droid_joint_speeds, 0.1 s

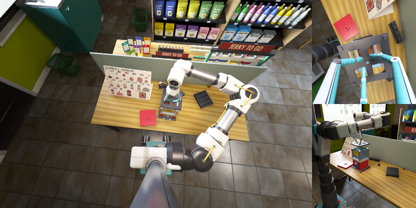R joints 105 43 -91 114 -78 94 -55, 410 -99 322, 1 -1 -100, 60 -80 1, 28, tips 0 -9 199, 24 12 199, -24 12 199. Torso joints 366. Base. Camera 59 -6 1125, 36 2 -93, 3 -100 0

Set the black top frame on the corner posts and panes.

[-0.03, 0.00, -0.01, 0.01, -0.03, -0.02, 0.00, 0.92, 0.000, 0.000, 0.000, 0.000, 0.000, 0.000, 0.000, 0.000, 0.000, 0.000, 0.000, 0.000, 0.00]
